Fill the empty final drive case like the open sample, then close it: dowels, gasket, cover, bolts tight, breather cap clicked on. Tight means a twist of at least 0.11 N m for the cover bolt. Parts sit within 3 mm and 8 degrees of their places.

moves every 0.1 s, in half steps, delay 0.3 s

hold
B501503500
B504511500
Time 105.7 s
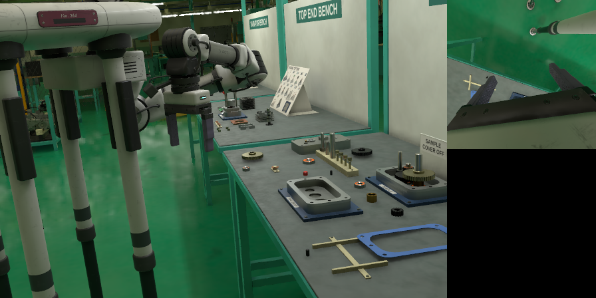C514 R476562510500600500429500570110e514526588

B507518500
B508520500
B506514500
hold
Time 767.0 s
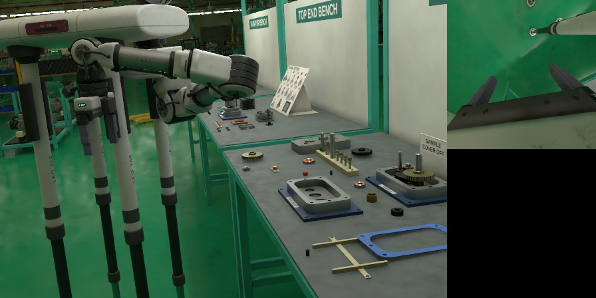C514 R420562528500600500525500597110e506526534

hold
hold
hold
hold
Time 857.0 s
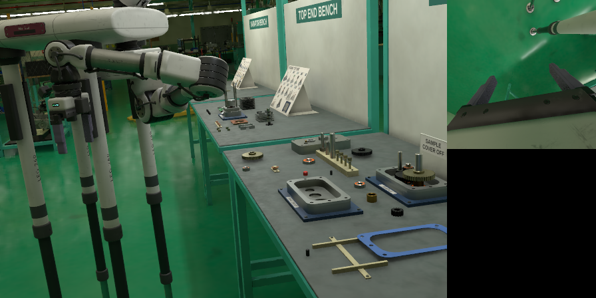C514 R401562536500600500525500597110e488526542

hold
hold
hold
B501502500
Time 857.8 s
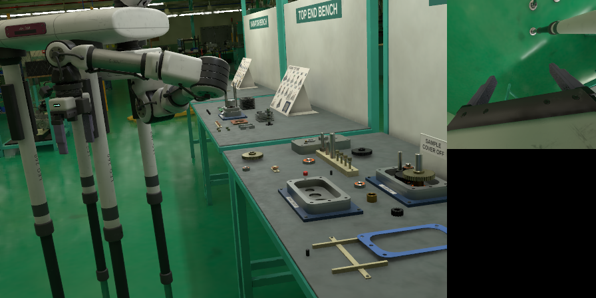C514 R401562537500600500525500597110e489526543

B503509500
hold
hold
hold
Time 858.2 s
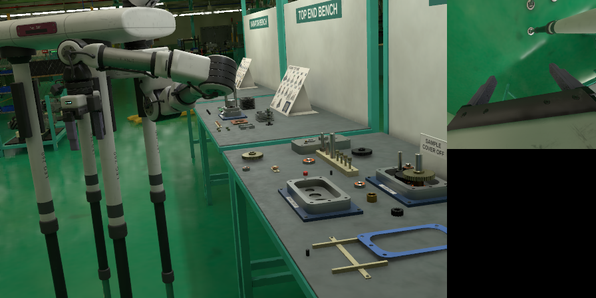C514 R406562544500600500525500597110e493526549

hold
hold
B499497500
B498490500
B496483500
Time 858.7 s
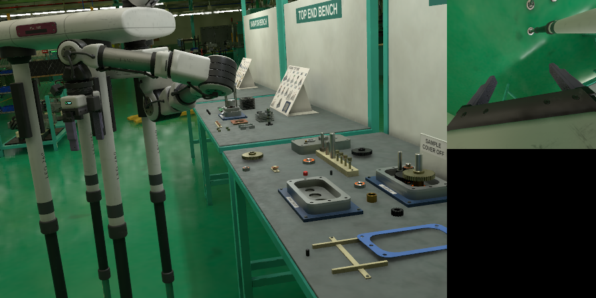C514 R405562543500600500525500597110e493526549

B496480500
B497484500
hold
hold
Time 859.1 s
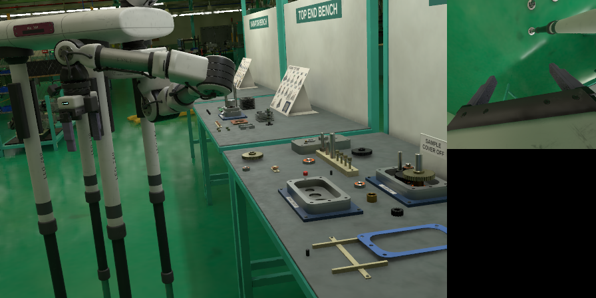C514 R403562539500600500525500597110e490526543

hold
hold
hold
hold
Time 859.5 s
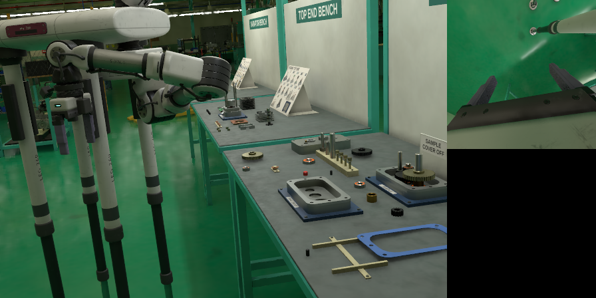C514 R402562536500600500525500597110e489526541

hold
B500501500
B502507500
B505516500
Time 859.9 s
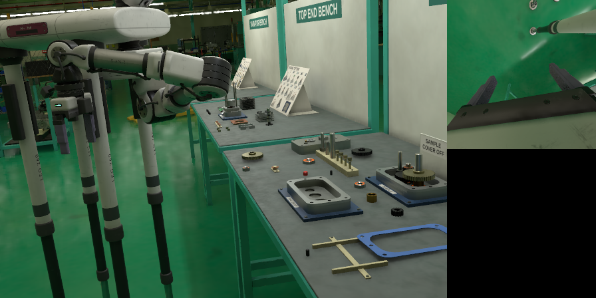C514 R402562536500600500525500597110e489526542

B506521500
B505519500
B503511500
hold
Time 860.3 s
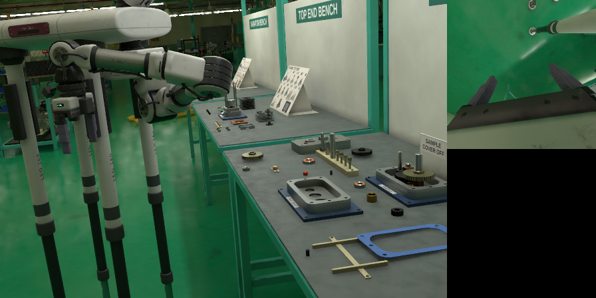C514 R403562539500600500525500597110e491526544

hold
hold
hold
hold
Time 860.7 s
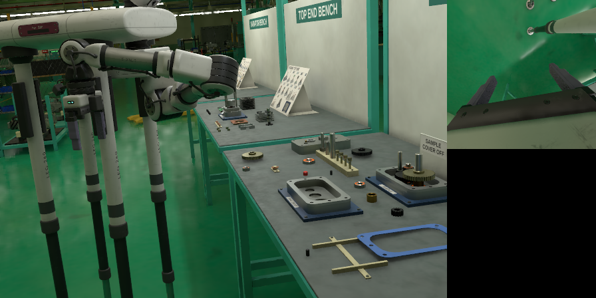C514 R406562544500600500525500597110e494526549

hold
B499498500
B497492500
B494484500
B493479500
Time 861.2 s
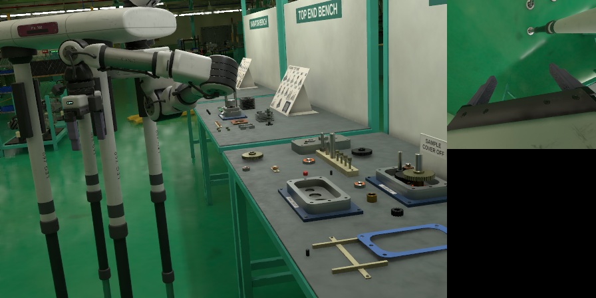C514 R406562544500600500525500597110e494526549

B493480500
B496488500
hold
hold
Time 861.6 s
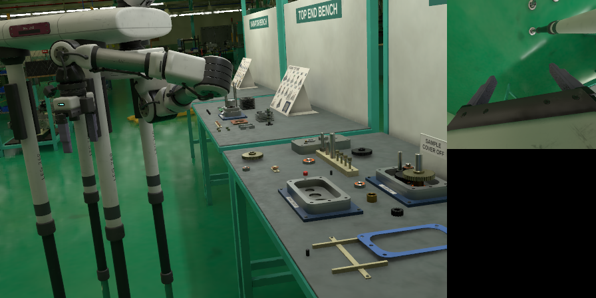C514 R402562537500600500525500597110e490526544

hold
hold
hold
hold
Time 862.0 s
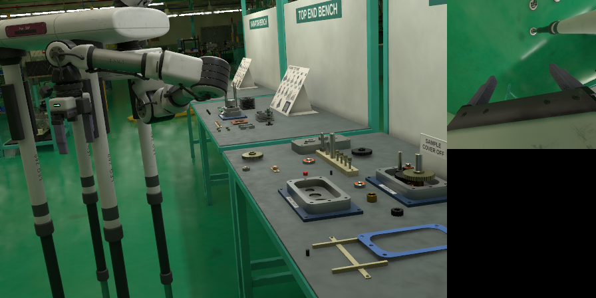C514 R401562536500600500525500597110e488526541

hold
B501504500
B502511500
B504518500
B504520500
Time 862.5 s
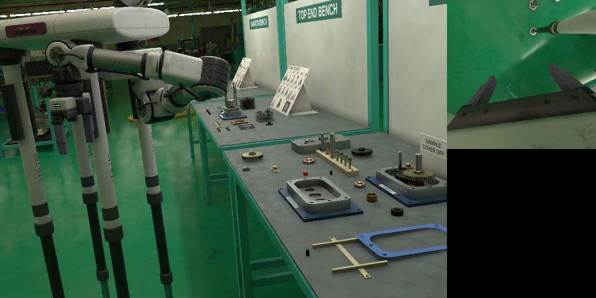C514 R401562536500600500525500597110e488526541

B503514500
hold
hold
hold
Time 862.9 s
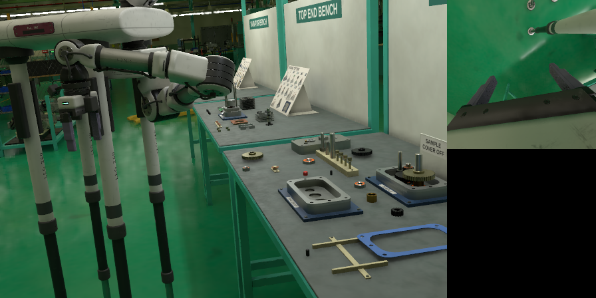C514 R405562543500600500525500597110e491526547

hold
hold
hold
hold
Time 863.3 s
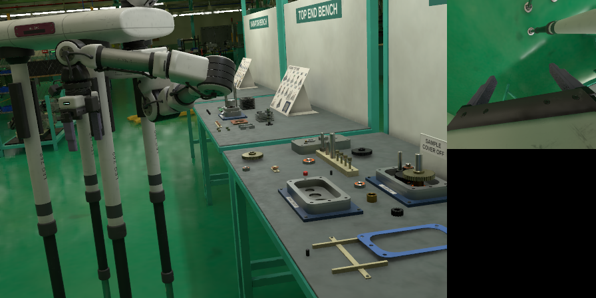C514 R405562543500600500525500597110e492526548

B503495500
B508486500
B513478500
B515476500
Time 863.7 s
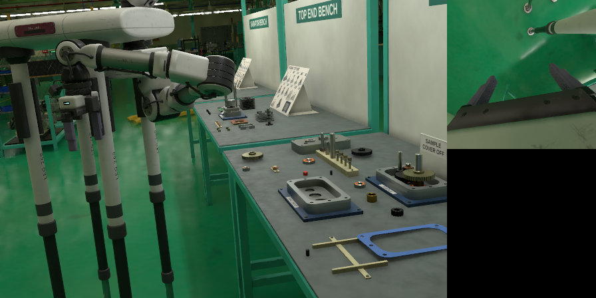C514 R405562543500600500525500597110e492526548

B512480500
B506490500
hold
hold
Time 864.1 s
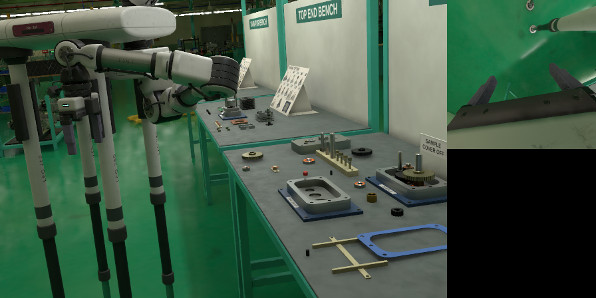C514 R408562531500600500525500597110e495526537

hold
hold
hold
hold
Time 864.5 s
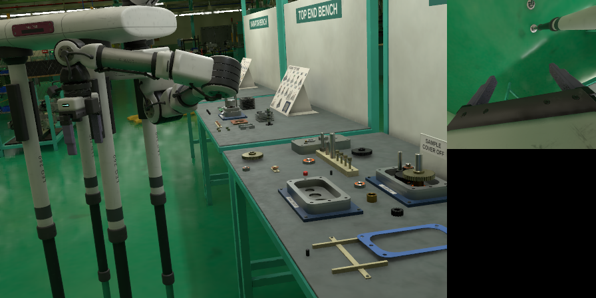C514 R408562531500600500525500597110e495526537

hold
B494503500
B484507500
B477510500
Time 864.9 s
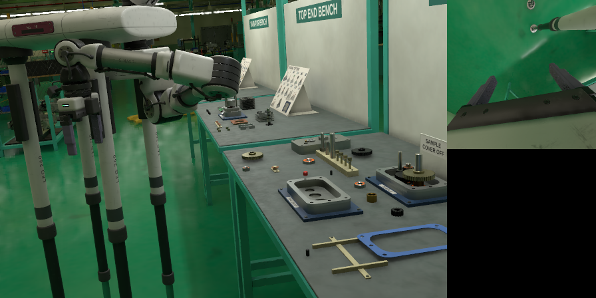C514 R408562531500600500525500597110e495526537

B480508500
hold
hold
hold
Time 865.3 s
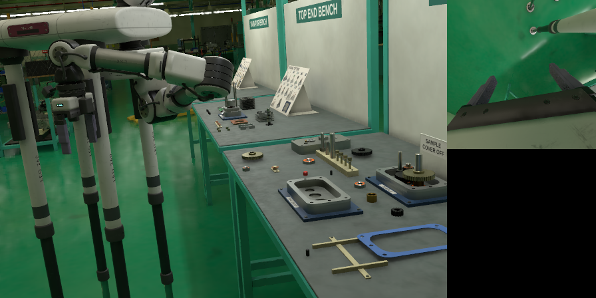C514 R402562536500600500525500597110e490526541

hold
hold
hold
hold
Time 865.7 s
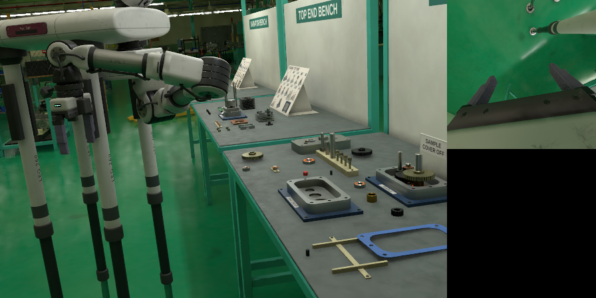C514 R401562536500600500525500597110e488526542

hold
hold
B506498500
B517495500
B524493500
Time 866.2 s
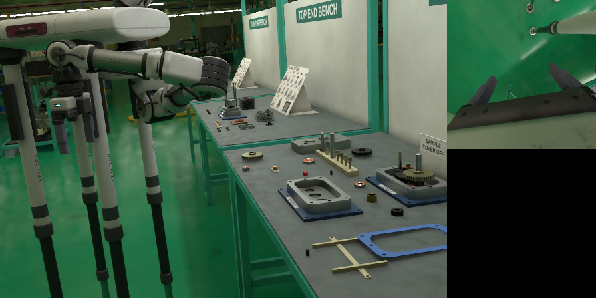C514 R401562537500600500525500597110e488526542

B520494500
hold
hold
hold
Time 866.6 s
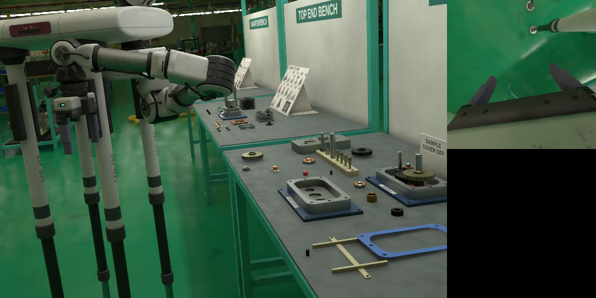C514 R408562532500600500525500597110e496526538

hold
hold
hold
hold
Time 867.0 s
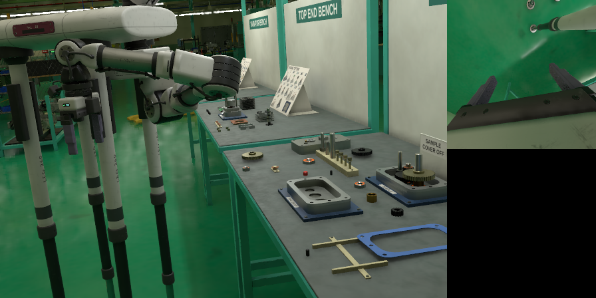C514 R408562532500600500525500597110e496526538

hold
hold
B505497500
B514491500
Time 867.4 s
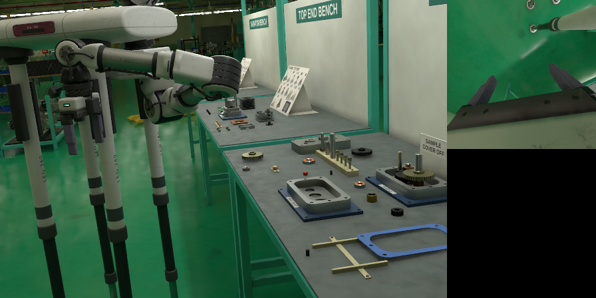C514 R408562532500600500525500597110e495526538

B520487500
B517489500
hold
hold
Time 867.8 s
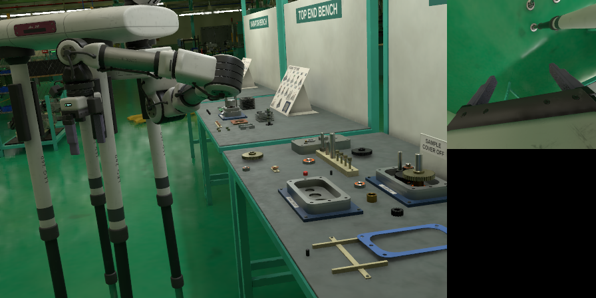C514 R412562528500600500525500597110e499526533

hold
hold
hold
hold
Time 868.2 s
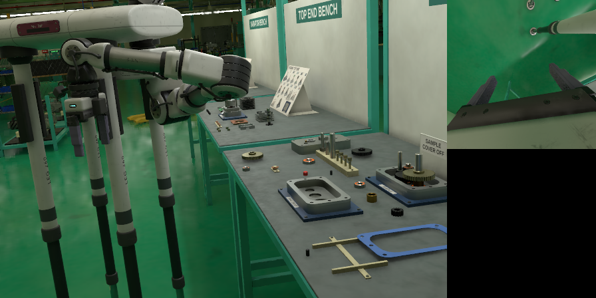C514 R414562526500600500525500597110e501526532

hold
hold
hold
B503495500
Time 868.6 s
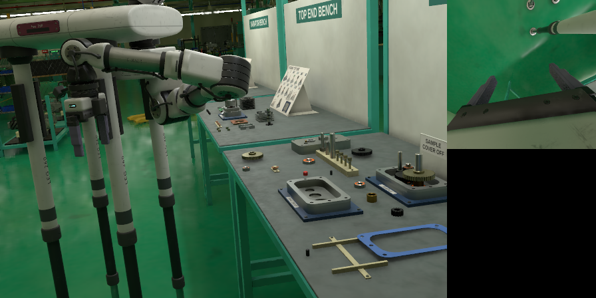C514 R414562526500600500525500597110e501526532

B508488500
B511482500
B510484500
B505492500
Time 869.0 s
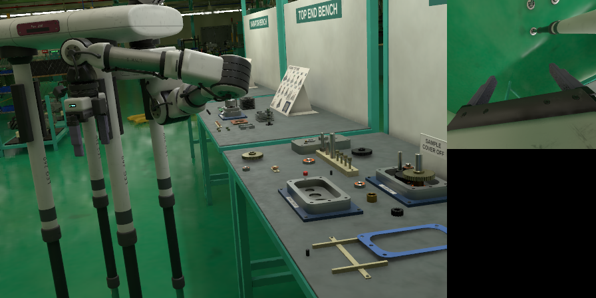C514 R414562525500600500525500597110e501526531

hold
hold
hold
hold
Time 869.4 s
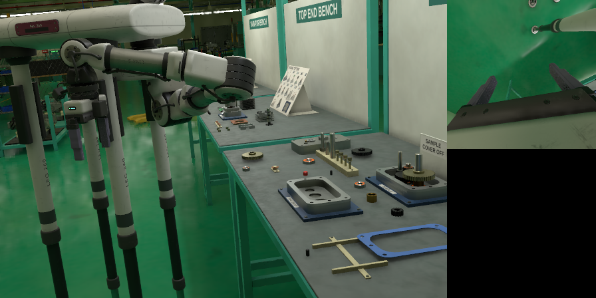C514 R416562519500600500525500597110e503526524

hold
hold
B498503500
B493509500
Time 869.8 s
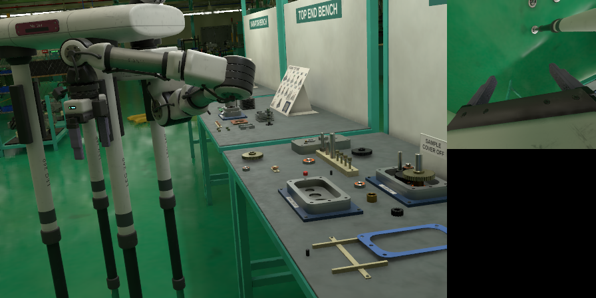C514 R416562519500600500525500597110e503526525

B489516500
B488517500
B492511500
hold
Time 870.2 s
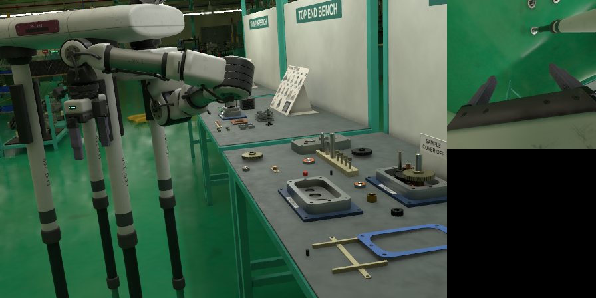C514 R415562522500600500525500597110e502526526

hold
hold
hold
hold
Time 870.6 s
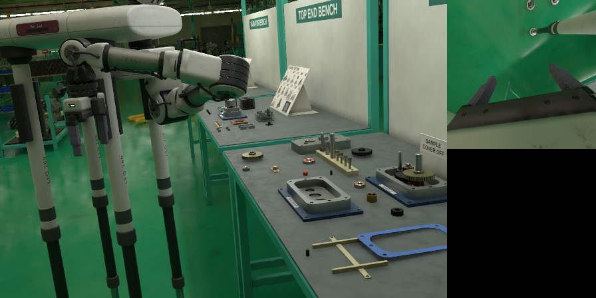C514 R413562527500600500525500597110e500526532

hold
B502499500
B510496500
B520493500
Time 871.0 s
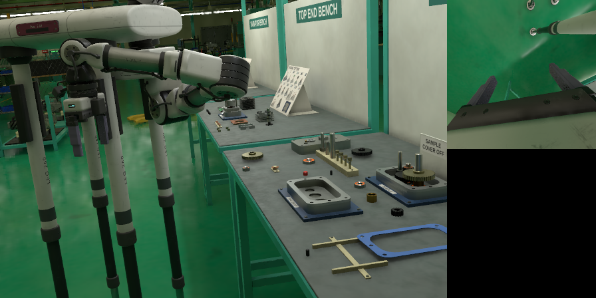C514 R413562526500600500525500597110e500526532

B525491500
B518494500
hold
hold
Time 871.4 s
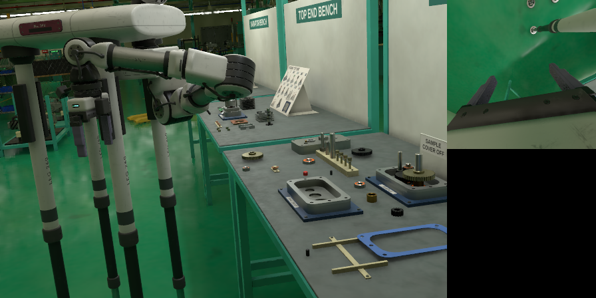C514 R418562523500600500525500597110e504526529

hold
hold
hold
hold
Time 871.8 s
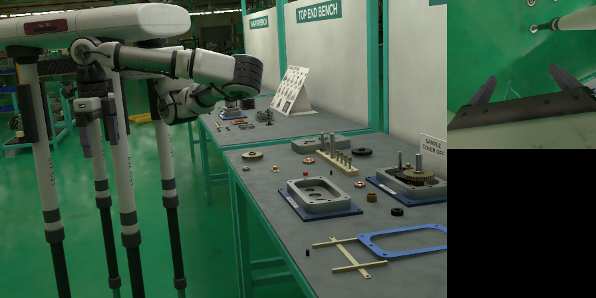C514 R420562521500600500525500597110e508526527

hold
hold
B499500500
B491502500
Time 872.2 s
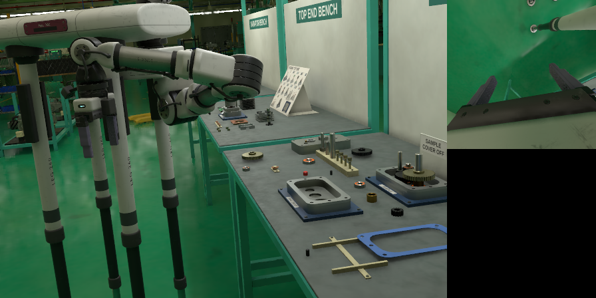C514 R421562521500600500525500597110e508526527

B481505500
B476507500
B483505500
hold
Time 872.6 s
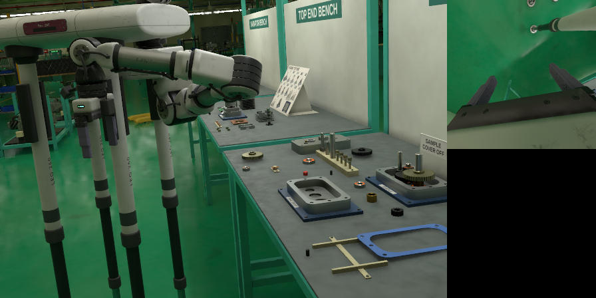C514 R418562523500600500525500597110e504526529

hold
hold
hold
hold
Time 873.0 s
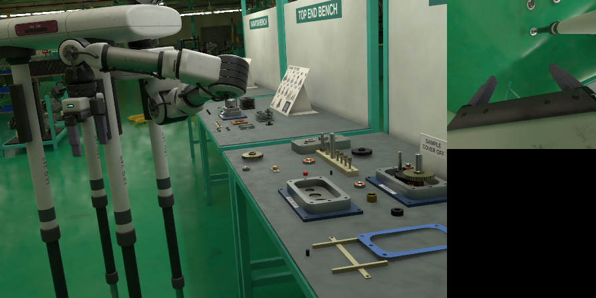C514 R413562525500600500525500597110e500526531

hold
hold
hold
B499501500
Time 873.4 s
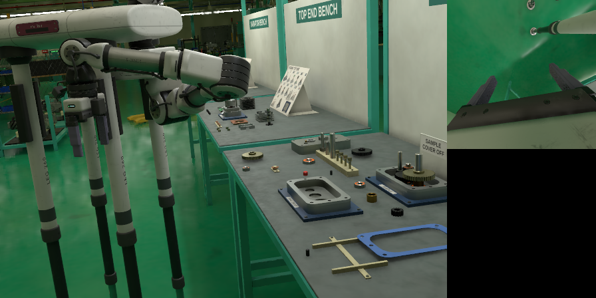C514 R414562525500600500525500597110e501526531

B492505500
B483511500
B479514500
B486510500
hold
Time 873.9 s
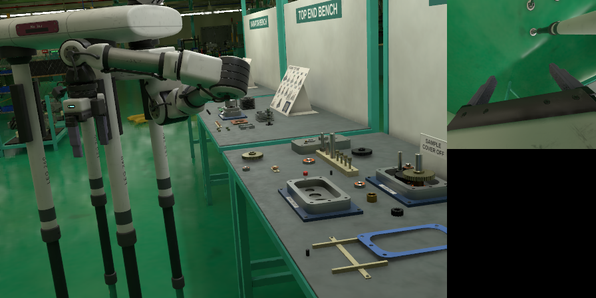C514 R412562527500600500525500597110e500526532

hold
hold
hold
hold
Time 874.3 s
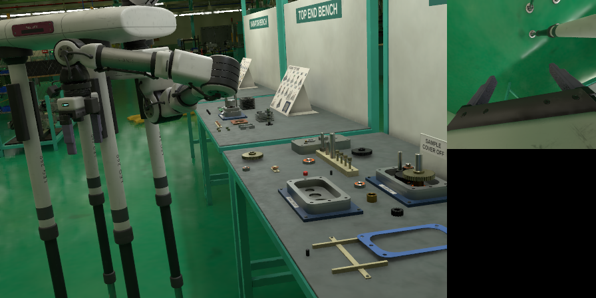C514 R408562532500600500525500597110e495526537

hold
hold
hold
B501499500
